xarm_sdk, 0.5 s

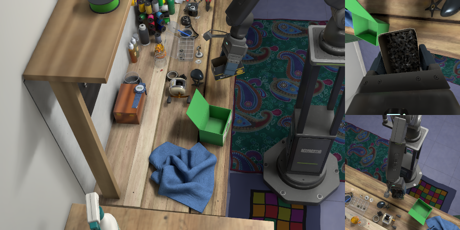R 381 89 145, 27 36 -89, 28 -91 -29, 72. Camera 330 1163 1254, 15 -60 -79, -99 -14 -9
arm.set_servo_cartesian([381.5, 89.1, 145.1, -162.1, -20.5, 10.9])
arm.set_gripper_position(647)

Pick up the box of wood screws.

arm.set_servo_cartesian([358.1, 192.6, 148.9, -160.4, -7.5, 8.3])
arm.set_gripper_position(600)
